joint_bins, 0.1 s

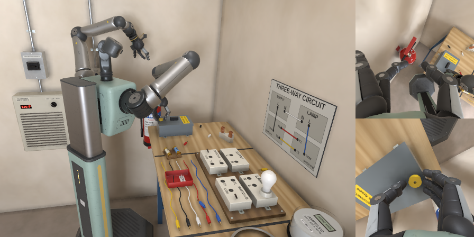R joints 129 21 -113 125 -63 25 78, 398 -69 105, 0 -1 -100, -41 91 -1, 35, tips 0 -27 145, 23 25 147, 0 26 146, -23 25 147. L joints 166 35 -115 105 -77 36 -120, 498 172 457, 54 -9 -84, -15 -99 1, 27, tips 0 24 145, 23 -102 130, 0 -21 146, -23 -102 130. Torso joints 680. Base. Camera -701 -1109 721, 72 59 -38, 64 -77 2

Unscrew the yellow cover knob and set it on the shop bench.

124 129 132 128 123 127 172 72 128 128 128 128 128 128 128 128 128 128 128 128 128 128 128 128 128 128 128 56 128 128 128 128 128 128 128 128 128 128 128 128 128 128 128 128
